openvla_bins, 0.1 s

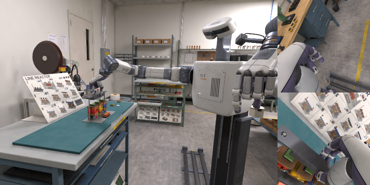R -260 11 1083, 4 93 35, -98 -4 21, 22, tips 14 29 124, 23 66 125, 5 66 126, -10 43 55, -22 42 51. L 264 31 418, -2 98 17, 87 -7 49, 45, tips 15 -6 124, 15 -88 126, 7 -44 74, -10 -40 66, -21 -39 60. Base. Camera 1223, 2 -98 -18

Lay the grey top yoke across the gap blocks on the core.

128 129 128 128 128 128 19 128 128 128 128 128 128 128 128 128 128 128 128 128 128 128 128 128 128 128 128 128 119 128 128 128 128 128 128 128 128 128 128 128 128 128 128 128 128 128 128
